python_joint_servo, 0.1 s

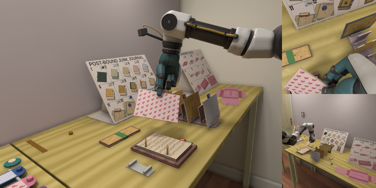R joints 39 3 70 4 -98 78, 588 -225 932, 2 61 -79, 27 -76 -58, 0, tips 15 41 124, 24 52 125, 6 53 125, -10 42 56, -22 42 51. Torso joints 425. Base. Camera 437 377 1092, 33 -91 -25, -94 -32 -5
arm.servo_j([0.683, 0.047, 1.217, 0.068, -1.709, 1.354])
arm.gripper.move(0.000)
arm.move_thumb(0.015, 0.041, 0.124)
arm.move_index(0.024, 0.052, 0.125)
arm.move_middle(0.006, 0.053, 0.125)
arm.move_ring(-0.010, 0.042, 0.056)
arm.move_little(-0.022, 0.042, 0.051)
torso.move(0.425)
base.move(0.000, 0.000, 0.000)

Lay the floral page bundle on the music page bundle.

arm.servo_j([0.635, 0.060, 1.255, 0.146, -1.738, 1.506])
arm.move_thumb(0.022, 0.082, 0.097)
arm.move_index(0.018, 0.029, 0.113)
arm.move_middle(0.004, 0.031, 0.111)
arm.move_ring(-0.011, 0.042, 0.056)
arm.move_little(-0.021, 0.041, 0.052)
